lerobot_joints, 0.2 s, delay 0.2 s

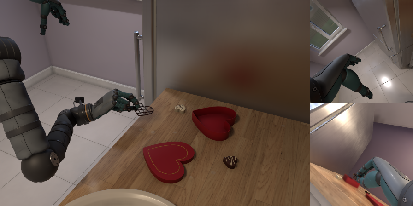R joints -22 34 -21 116 -84 -88 99, 348 -380 975, 52 -76 -39, 23 -31 92, 0, tips 16 39 125, 23 51 125, 7 53 125, -9 40 58, -21 40 53. L joints 105 20 -78 109 72 -101 85, 426 -5 1162, 0 0 -100, -100 0 0, 96, tips 15 12 123, 21 -106 124, 4 -106 125, -13 -107 122, -28 -104 102. Torso joints 789. Camera -289 -777 1492, 74 38 -56, 45 -89 0
{"right_j1.pos": -22.5, "right_j2.pos": 34.4, "right_j3.pos": -20.9, "right_j4.pos": 116.3, "right_j5.pos": -83.8, "right_j6.pos": -88.4, "right_j7.pos": 98.6, "right_grip.pos": 0, "right_thumb_x.pos": 15.6, "right_thumb_y.pos": 38.8, "right_thumb_z.pos": 124.6, "right_index_x.pos": 23.2, "right_index_y.pos": 50.9, "right_index_z.pos": 125.3, "right_middle_x.pos": 6.7, "right_middle_y.pos": 52.6, "right_middle_z.pos": 125.3, "right_ring_x.pos": -9.4, "right_ring_y.pos": 40.5, "right_ring_z.pos": 58.2, "right_little_x.pos": -21.2, "right_little_y.pos": 40.2, "right_little_z.pos": 52.9, "left_j1.pos": 104.9, "left_j2.pos": 20.1, "left_j3.pos": -77.5, "left_j4.pos": 109.0, "left_j5.pos": 71.5, "left_j6.pos": -100.7, "left_j7.pos": 84.8, "left_grip.pos": 100, "left_thumb_x.pos": 15.0, "left_thumb_y.pos": 12.0, "left_thumb_z.pos": 123.1, "left_index_x.pos": 21.1, "left_index_y.pos": -105.6, "left_index_z.pos": 124.2, "left_middle_x.pos": 4.0, "left_middle_y.pos": -106.2, "left_middle_z.pos": 125.3, "left_ring_x.pos": -12.6, "left_ring_y.pos": -106.9, "left_ring_z.pos": 121.5, "left_little_x.pos": -28.2, "left_little_y.pos": -104.4, "left_little_z.pos": 102.2, "t1.pos": 788.7}

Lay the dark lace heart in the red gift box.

{"right_j1.pos": -24.7, "right_j2.pos": 48.7, "right_j3.pos": -3.6, "right_j4.pos": 120.5, "right_j5.pos": -55.4, "right_j6.pos": -76.6, "right_j7.pos": 96.2, "right_grip.pos": 0, "right_thumb_x.pos": 16.3, "right_thumb_y.pos": 47.3, "right_thumb_z.pos": 122.1, "right_index_x.pos": 22.5, "right_index_y.pos": 47.6, "right_index_z.pos": 123.9, "right_middle_x.pos": 6.2, "right_middle_y.pos": 48.3, "right_middle_z.pos": 123.3, "right_ring_x.pos": -10.4, "right_ring_y.pos": 41.7, "right_ring_z.pos": 56.8, "right_little_x.pos": -21.1, "right_little_y.pos": 41.0, "right_little_z.pos": 51.5, "left_j1.pos": 104.9, "left_j2.pos": 20.2, "left_j3.pos": -77.5, "left_j4.pos": 109.0, "left_j5.pos": 71.5, "left_j6.pos": -100.7, "left_j7.pos": 84.8, "left_grip.pos": 100, "left_thumb_x.pos": 15.0, "left_thumb_y.pos": 12.0, "left_thumb_z.pos": 123.1, "left_index_x.pos": 21.1, "left_index_y.pos": -105.6, "left_index_z.pos": 124.2, "left_middle_x.pos": 4.0, "left_middle_y.pos": -106.2, "left_middle_z.pos": 125.3, "left_ring_x.pos": -12.6, "left_ring_y.pos": -106.9, "left_ring_z.pos": 121.5, "left_little_x.pos": -28.2, "left_little_y.pos": -104.4, "left_little_z.pos": 102.2, "t1.pos": 788.8}
